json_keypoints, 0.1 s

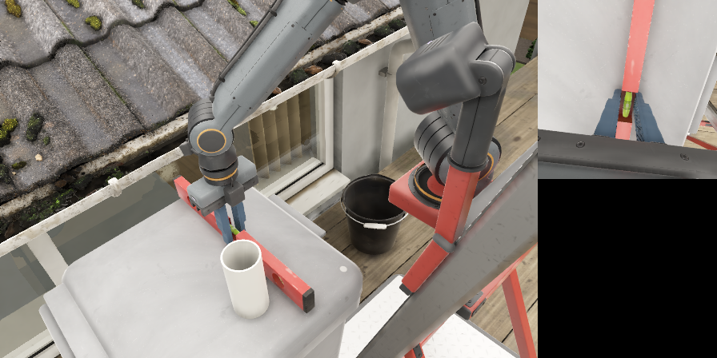R 300 380 912, 0 0 -100, 0 -100 0, 22. Camera -257 674 1600, 61 -44 -66, -65 -76 -10
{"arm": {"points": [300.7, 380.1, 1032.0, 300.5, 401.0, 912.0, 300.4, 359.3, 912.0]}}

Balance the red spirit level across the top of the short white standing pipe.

{"arm": {"points": [300.6, 380.0, 1038.8, 300.5, 395.2, 918.9, 300.4, 365.3, 918.8]}}
